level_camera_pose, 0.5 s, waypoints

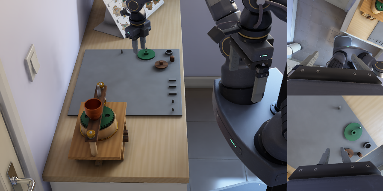R -54 962 1444, 1 100 0, 66 0 75, 36. L 211 577 721, 0 100 0, -25 0 97, 110. Base. Camera 1070, -2 65 76, 100 4 0
R486740611501600500566500575036 L553644430500600500475500597110 B500500500

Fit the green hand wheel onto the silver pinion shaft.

R493753635500600500573500568036
